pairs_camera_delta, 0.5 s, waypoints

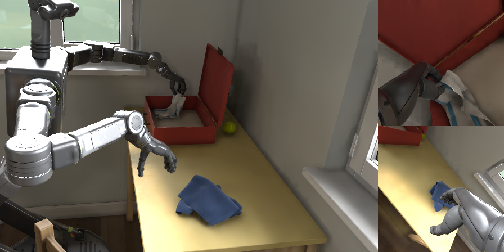R -112 142 1214, -9 90 43, 85 -16 51, 81, tips 15 -1 124, 21 94 126, 4 95 125, -12 95 122, -27 94 107. L -58 -162 1960, 4 89 45, -98 12 -16, 1, tips 14 -41 122, 21 -57 125, 4 -58 124, -13 -53 122, -27 -55 110. Base. Camera 818, 8 -90 -43

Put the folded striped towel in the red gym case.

R: position x=+0 y=+0 z=+0 rotation rx=+0.1 ry=+0.0 rz=+0.0 index index_x=+0 index_y=-1 index_z=+0 middle middle_x=+0 middle_y=+0 middle_z=+0 ring ring_x=+0 ring_y=+0 ring_z=+0 little little_x=-1 little_y=+2 little_z=+0 | L: position x=+33 y=+36 z=+27 rotation rx=+0.5 ry=+0.6 rz=-2.0 grip=-1 thumb thumb_x=+3 thumb_y=-11 thumb_z=-4 index index_x=+0 index_y=+8 index_z=-3 middle middle_x=+0 middle_y=+3 middle_z=-1 ring ring_x=+0 ring_y=+0 ring_z=+0 little little_x=+0 little_y=+0 little_z=+0
